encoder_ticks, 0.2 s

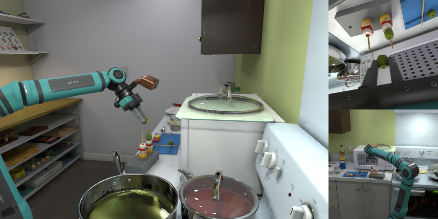R joints -41 -17 103 -33 75 64, 500 228 206, 58 -20 -79, 33 94 1, 25. Base. Camera 642 -783 491, -5 97 -23, 100 5 -2
1577,1852,3225,1668,2904,2776,25,0,0,2048

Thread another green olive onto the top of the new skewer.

1610,1830,3241,1678,2888,2733,22,0,0,2048
